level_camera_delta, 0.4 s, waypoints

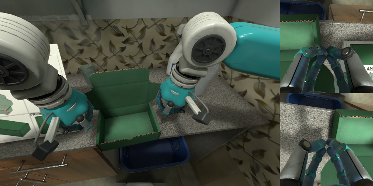R 85 273 198, -9 99 7, -87 -11 48, 7, tips 0 -10 123, 10 0 127, 0 10 123, -10 0 123. L -157 267 148, -1 99 11, -57 9 -81, 7, tips 0 10 123, 10 0 123, 0 -10 123, -10 0 123. Base. Head 0 45. Camera 382, 0 71 71, 100 0 0

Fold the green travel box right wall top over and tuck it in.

R500500500500500500501t500499500i500500500m500500500r500500500 L533537513487495498501t500500500i500500500m500500500r500500500 B500500500
